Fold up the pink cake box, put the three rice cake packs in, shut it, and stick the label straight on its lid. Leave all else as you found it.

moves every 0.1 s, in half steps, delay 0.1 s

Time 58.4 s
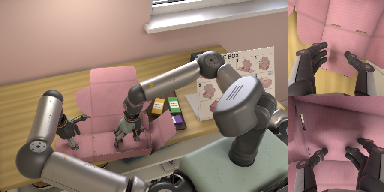C543 R490762468492599512408497461046t500469642i523562645m500533646r477533646e563661469 L433755454519596523536515408046t500532645i523469647m500469646r477469646e432669366

Rt500491502i500483502m500507501r500507501 L576494487498498514500e502486494
Rt500490502i500485502m500506500r500505500 L577502512508498515500
Rt500490502i500487502r500504500 L566512529512500513500
Rt500489502m500503500r500503500 L546518541512500511500
Rt500489502m500502500 L533522548512500508500
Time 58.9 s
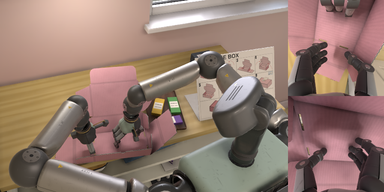C543 R489761468492599512408497461059t500466643i523557645m500543647r477542647e563661469 L451754452506596527535524409046t500532645i523469647m500469646r477469646e432668363

Rt500488502i500489502m500502500r500502500 L523524550510500504500
L514520539506500502500
L507512522
L505504510
Rr500501500
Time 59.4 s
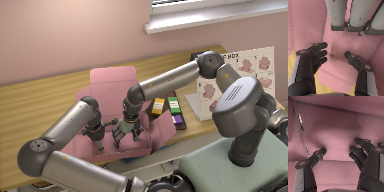C543 R489761468492599512408497461062t500465643i523556645m500545647r477545647e562661469 L457759462502594534534531411046t500532645i523469647m500469646r477469646e433670372

Ri500490501m500501500
Rt500488501
L501500501
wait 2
L503500503
Rt500489502 L502500504
